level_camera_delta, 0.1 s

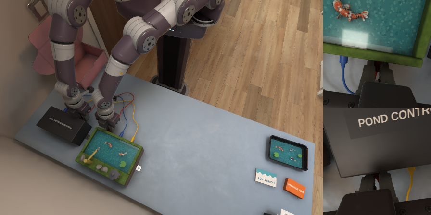R -384 780 308, -7 99 -15, -92 0 40, 12. L -246 780 249, -9 97 -21, -91 0 41, 12. Base. Camera 827, 0 91 42, 100 0 0

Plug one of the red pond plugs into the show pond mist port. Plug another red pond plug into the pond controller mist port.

R495499489497500501488 L495499489497500502488
